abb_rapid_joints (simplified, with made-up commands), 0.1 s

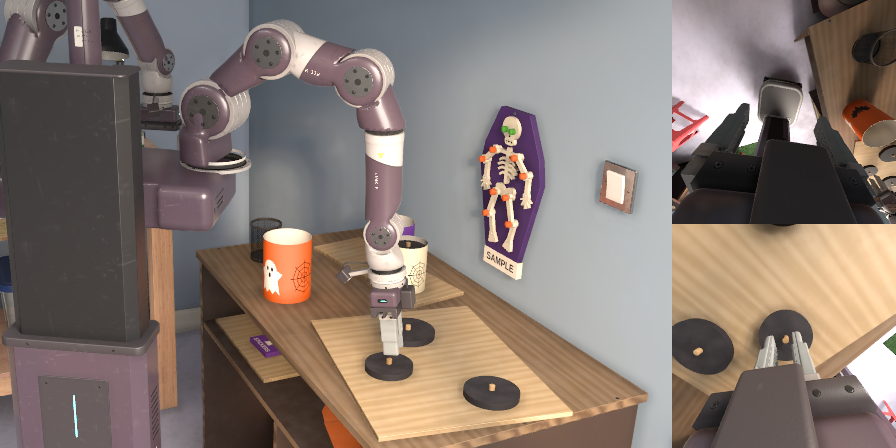R joints 100 46 44 86 -4 -5 4, -1 -535 62, -2 -13 -99, -98 19 -1, 24. L joints -25 28 19 100 0 33 25, 413 22 274, 0 0 -100, 0 -100 0, 94. Torso joints 839. Base. Camera -1471 -548 807, 94 8 -33, 10 -99 3
T_ROB_R: MoveAbsJ [100.3,46.3,44.3,86.5,-3.5,-4.7,3.9], v10, fine, tool0;
T_ROB_R: g_MoveTo 24.3;
T_ROB_L: MoveAbsJ [-25.1,27.6,18.8,100.4,0.0,33.3,25.1], v10, fine, tool0;
T_ROB_L: g_MoveTo 94.0;
Set_torso [838.7];
Set_base [0.0,0.0,0.0];

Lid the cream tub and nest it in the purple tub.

T_ROB_R: MoveAbsJ [100.2,49.4,44.5,84.1,-3.0,-5.5,3.5], v150, fine, tool0;
